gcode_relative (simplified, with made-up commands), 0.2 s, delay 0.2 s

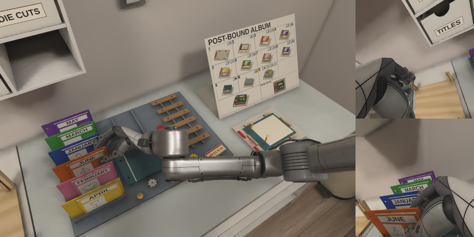R 701 -73 871, 40 75 -53, 91 -41 11, 18, tips 16 34 134, 25 68 135, 6 68 135, -11 68 131. L 673 251 1166, 0 0 -100, -100 0 0, 104, tips 9 10 133, 25 -112 135, 7 -113 135, -11 -113 131. Base. Camera 280 118 1473, 40 -54 -74, -81 -59 0

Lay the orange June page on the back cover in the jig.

T1 G91 G1 X0.0 Y0.0 Z0.0 A0.0 B0.0 C0.0 S5.7
T1 M100 (thumb) 0.4 2.5 0.0
T1 M100 (index) 0.0 -2.4 0.0
T1 M100 (middle) 0.0 -2.5 0.0
T1 M100 (ring) 0.0 -3.6 0.0
